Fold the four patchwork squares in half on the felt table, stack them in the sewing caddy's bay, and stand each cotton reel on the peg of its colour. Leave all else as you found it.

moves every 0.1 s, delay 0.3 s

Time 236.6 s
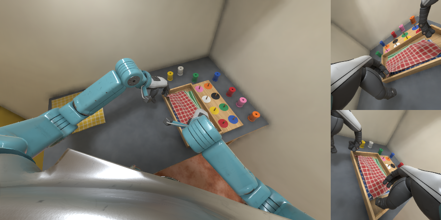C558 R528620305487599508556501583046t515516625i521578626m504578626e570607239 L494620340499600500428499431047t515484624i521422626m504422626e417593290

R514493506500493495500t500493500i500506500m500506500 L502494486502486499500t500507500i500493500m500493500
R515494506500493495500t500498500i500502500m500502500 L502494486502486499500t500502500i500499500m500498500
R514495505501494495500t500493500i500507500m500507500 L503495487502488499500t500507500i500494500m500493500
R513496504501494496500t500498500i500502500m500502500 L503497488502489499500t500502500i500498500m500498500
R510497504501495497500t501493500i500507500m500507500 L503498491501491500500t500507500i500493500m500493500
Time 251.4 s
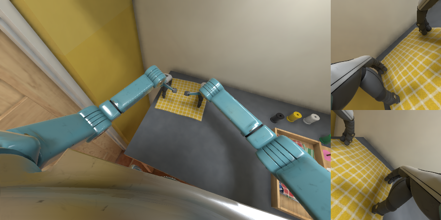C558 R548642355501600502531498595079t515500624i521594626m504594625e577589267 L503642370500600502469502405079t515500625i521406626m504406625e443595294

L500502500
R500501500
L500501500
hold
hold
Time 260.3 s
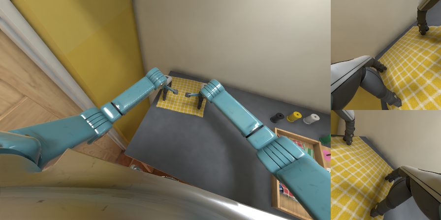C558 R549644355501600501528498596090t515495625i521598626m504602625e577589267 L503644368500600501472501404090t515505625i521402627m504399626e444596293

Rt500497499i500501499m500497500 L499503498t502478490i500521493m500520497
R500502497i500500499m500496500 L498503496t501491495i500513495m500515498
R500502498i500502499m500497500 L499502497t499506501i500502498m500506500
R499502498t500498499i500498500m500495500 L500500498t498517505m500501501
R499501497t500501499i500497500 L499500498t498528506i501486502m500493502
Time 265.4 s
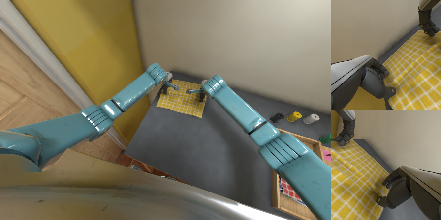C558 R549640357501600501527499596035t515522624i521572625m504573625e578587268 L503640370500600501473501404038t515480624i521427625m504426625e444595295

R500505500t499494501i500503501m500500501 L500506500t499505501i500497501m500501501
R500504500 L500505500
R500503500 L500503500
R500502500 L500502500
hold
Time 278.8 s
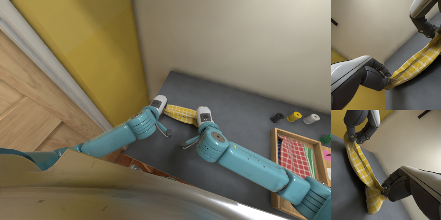C558 R541628318522592532500467595000t513545622i522553624m503554624e595596244 L498628331506595532472532409000t515454622i524444625m503446624e422607265

R501468501494503504500e496492517 L501468506494504503500
R501470499495503505500 L501469505495504502500
R501477498496502504500 L501476504496504502500
R500484498498501503500 L500484502
R500492499499501502500 L499492501
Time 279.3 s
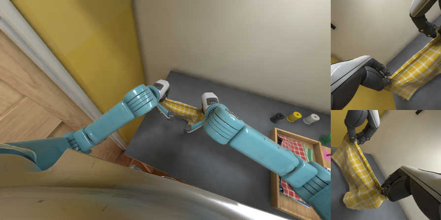C558 R542611319518596521504478597000t513545622i521553624m503554624e594592252 L499612334504598522467522408000t515454622i524444625m503446624e428604278

hold
L500499501
hold
hold
B500500497
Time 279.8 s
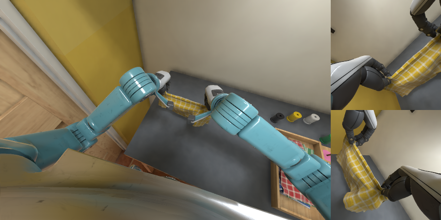C558 R542604318513598517508482598000t513545622i521553624m503554624e593591255 L499604335503598518464518409000t515454622i524444625m503446624e432602283

B500499490
B501497479
B502496468
B502495458
B502495449
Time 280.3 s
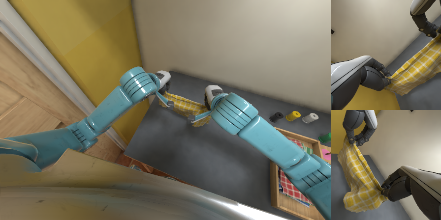C558 R542604318513598517508482598000t513545622i521553624m503554624e593591255 L499604335503598518464518409000t515454622i524444625m503446624e432602283

B502494440
B502493433
B502492428
B503491425
B503491422
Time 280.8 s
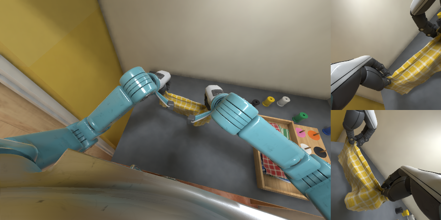C558 R542604318513598517508482598000t513545622i521553624m503554624e593591255 L499604335503598518464518409000t515454622i524445625m503446624e432602284

B503491421
B502491422
B502492425
B503492429
B503493434
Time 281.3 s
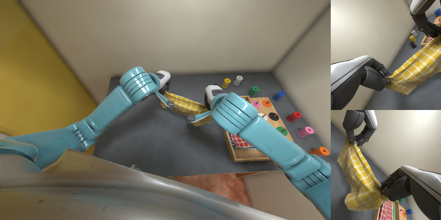C558 R542604318513598517508482598000t514546622i521554625m503553624e593591255 L499604335502598518464518409000t515454622i524445625m503446624e432602283

B502494441
B502494449
B502495458
B501497468
B500498478
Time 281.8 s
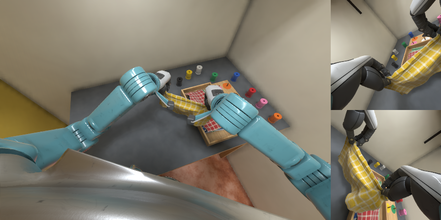C558 R542604318513598517508482598000t514546622i521555625m503553624e594591253 L499604335502598518464518409000t515454622i524445625m503446624e433602285

B500499490
hold
hold
R500500500 L500500500 B500500500
hold
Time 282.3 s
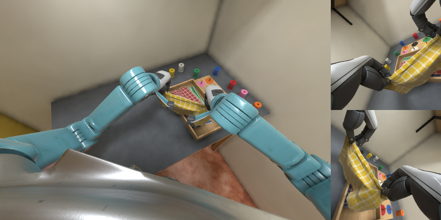C558 R542604318513598517508482598000t514546622i521555625m503553624e593591255 L499604335503598518464518409000t514454622i524445625m503446624e432602284

L500500500
hold
hold
hold
hold
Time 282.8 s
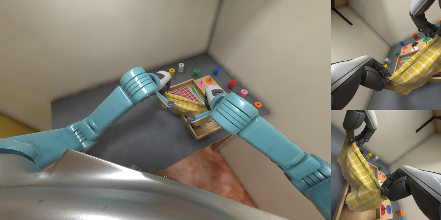C558 R542604318513598517508482598000t514546622i521555625m503553624e593591255 L500604335503598518464518409000t514454622i524445625m503446624e432602283

hold
hold
hold
R500500500e502497501
Re511486508
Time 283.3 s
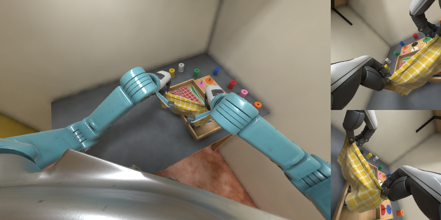C558 R542604318513598517508482598000t514546622i521555625m503553624e593591255 L500604335503598518464518409000t514454622i524445625m503446624e432602283

Re519475515
Re521468518
R500500500e519465518
Re516463517
Re514463516
Re511462516
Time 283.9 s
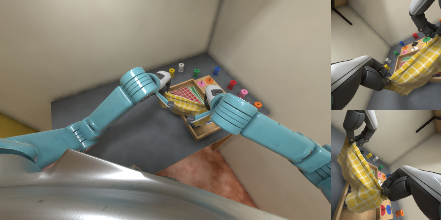C558 R541604318514598517508482598000t514546622i521555625m503553624e599582260 L499604335503598518464518409000t514454622i524445625m503446624e432602283

Re508461516
Re506460515
Re503459514
Re500459513
Re497464511
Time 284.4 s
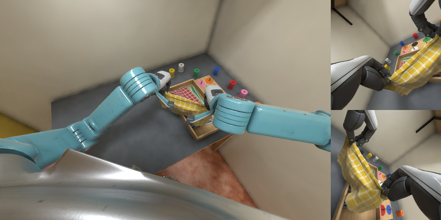C558 R541604318514598517508482598000t514546622i521555625m503553624e605563269 L499604335503598518464518409000t514454622i524446625m503446624e432602283

R499500500 L499500502500501500500
R498500500500501500500 L498500503500502500500
R495501499500502500500e492496506 L497500505500503500500
R493500499500504499500e487494510 L496500507500505500500
R491500499499505499500 L495500510500507500500i496520490
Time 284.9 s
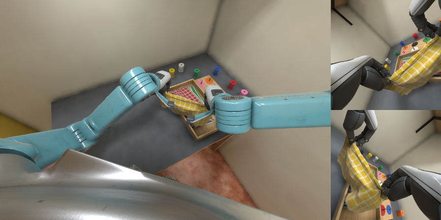C558 R541604318513598517508482598000t514546622i521555625m503553624e604546275 L499604335503598518463518409000t514454622i524446625m503446624e432602284

R489501499499506499500 L494500512500509500500
R487501499499507499500 L495500514499510500500
R486501498499509498500 L494501516499511500500
R485502497499510498500 L495502517499513501500
R485502497498511497500 L496502516499514501500i498521489
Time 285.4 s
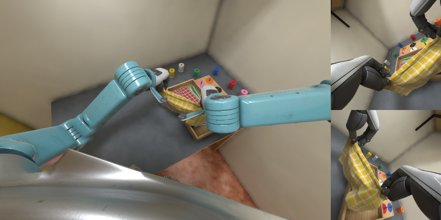C558 R537604317515598515515483597000t514546622i521555625m503553624e598545279 L498604339505598518454518413000t513454622i522445625m503446624e427600285

R486502497498512497500e470504511 L497501514500515500500
R487504495497513497500e469499511 L499502512500515500500
R488506495496514497500t505528484e469496510 L502504511499515501500
R490509495495515497500e469500507 L505508510498516502500
R491512494494517496500e470505505 L508512509498517503500
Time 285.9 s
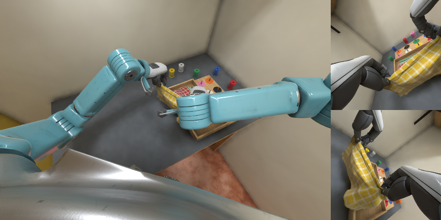C558 R530605316521597509532484594000t514546622i521555625m503553624e584549285 L496605346507599514436516425000t513454622i521445625m503446624e421595289

R493515494495515497500e474506503 L510515509499515503500
R496515496496511498500e483506501 L512515509499510502500
R501513498497506499500e493508499 L513513508500506501500
R506512501e502511498 L514511508
R510511504500501500500e509513496 L514510508
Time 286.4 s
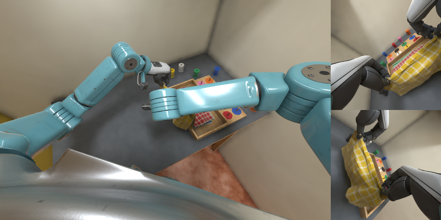C558 R525610313527596495555489583000t515547622i521556626m503553624e569550289 L499610350507599509417511445000t512454622i521445625m503445624e421591295

R515510506500501500500 L514509509500501500500
R517510507e513500498 L515508509
R519510508e513493500 L515508509
R518510508e513494499 L515508509
R517510507 L515509509
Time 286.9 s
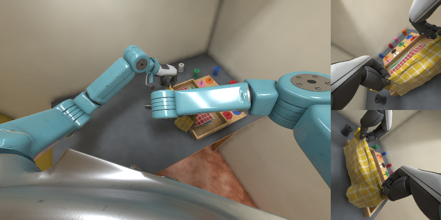C558 R528615314528596491560490579000t515547622i521556626m503553624e569554287 L506616354507599508414510450000t512454622i521445625m503445624e428591297

R516510506500501500500 L514509508501501500500
R515510506 L514509508
R514510506499501500500 L514510509501501500500
R514510506499501500500 L514510509501501500500
R514511506500501500500 L514509509500502500500
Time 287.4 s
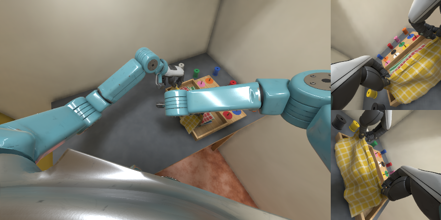C558 R536620319528596491561490579000t515547622i521556626m503553624e575553287 L514620358507599508414510451000t512454622i521445625m503445624e436591299

R514511505500501500500 L514509508
R513512505 L514510508501501500500
R514512505 L514511508
R514512506 L513511508
R514512506 L513511508
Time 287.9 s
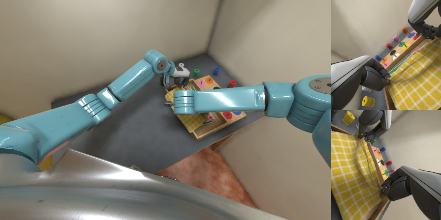C558 R543625322527596491562490578000t515547622i521556626m503553624e579555286 L521625362507600507412509453000t512454622i521445625m503445624e444589301

R514513505 L513511508
R514513505 L512512507
R513512505 L512511507
R512511505 L511510507
R512510504 L510509506
